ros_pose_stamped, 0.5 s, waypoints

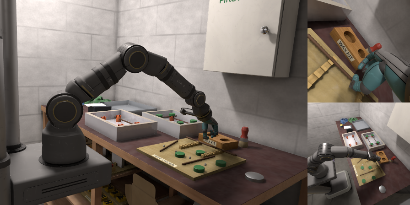R 648 -100 873, 5 -7 -100, 100 0 5, 9, tips 14 24 90, 15 54 92, 5 36 62. Camera -231 -779 1199, 63 76 -17, 78 -63 6
pose: {position: {x: 0.6483, y: -0.0996, z: 0.8730}, orientation: {x: 0.709, y: 0.704, z: -0.005, w: 0.044}}
gripper: {position: 0.0086}
thumb: {thumb_x: 0.0141, thumb_y: 0.0242, thumb_z: 0.0905}
index: {index_x: 0.0146, index_y: 0.0545, index_z: 0.0920}
middle: {middle_x: 0.0054, middle_y: 0.0362, middle_z: 0.0619}

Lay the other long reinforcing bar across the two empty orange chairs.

pose: {position: {x: 0.6482, y: -0.0984, z: 0.8371}, orientation: {x: 0.709, y: 0.704, z: -0.005, w: 0.043}}
gripper: {position: 0.0089}
thumb: {thumb_x: 0.0143, thumb_y: 0.0239, thumb_z: 0.0899}
index: {index_x: 0.0146, index_y: 0.0544, index_z: 0.0920}
middle: {middle_x: 0.0054, middle_y: 0.0365, middle_z: 0.0617}
